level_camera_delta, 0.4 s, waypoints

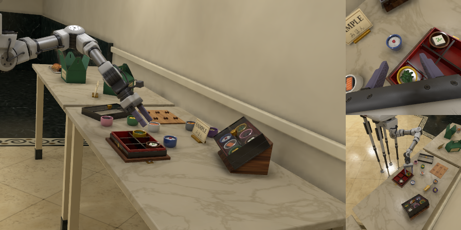R -58 444 1553, 69 71 -16, -22 0 -98, 72. Base. Camera 543, 3 25 97, 99 -11 0

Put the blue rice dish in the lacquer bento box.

R593512507501492498500 B500500500
